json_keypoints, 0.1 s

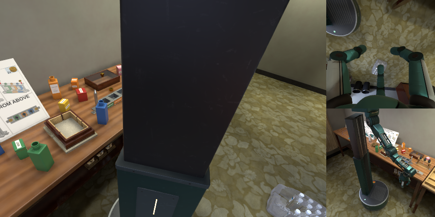R 478 -200 117, 5 -4 -100, 80 -60 6, 62, tips 0 -47 153, 31 18 153, -31 18 153. Base. Camera -410 5 634, 79 6 -61, 16 -98 12
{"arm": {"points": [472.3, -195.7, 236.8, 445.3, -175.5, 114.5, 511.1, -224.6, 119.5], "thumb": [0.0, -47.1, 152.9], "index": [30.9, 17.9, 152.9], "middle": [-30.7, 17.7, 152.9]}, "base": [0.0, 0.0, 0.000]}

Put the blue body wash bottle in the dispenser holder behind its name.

{"arm": {"points": [474.6, -135.3, 220.8, 455.8, -113.2, 99.8, 498.9, -163.2, 102.0], "thumb": [0.0, -35.1, 152.9], "index": [25.9, 14.9, 152.9], "middle": [-25.7, 14.7, 152.9]}, "base": [-0.1, 0.0, 0.000]}
